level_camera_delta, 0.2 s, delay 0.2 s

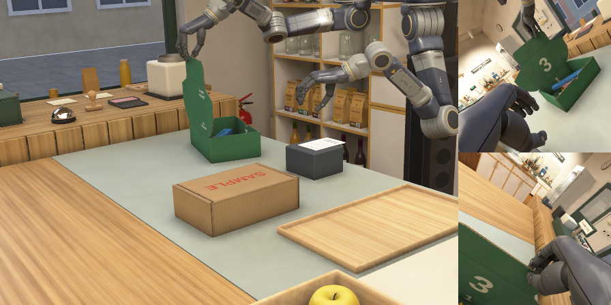R -137 237 1869, -20 98 -6, -93 -21 -30, 0, tips 15 40 124, 21 52 125, 4 53 125, -12 53 122, -28 51 109. L 218 370 1704, -43 90 6, 89 44 -11, 37, tips 15 -21 124, 21 -73 125, 4 -73 125, -12 -74 122, -28 -76 109. Base. Camera 1338, -1 28 96, 100 5 0

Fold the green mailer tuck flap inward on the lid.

R521504507495501515500t504534482i498480490m501490495r501494497l500498500 L500500500500500500501t500500500i500501500m500500500r500500500l500500500 B500500500
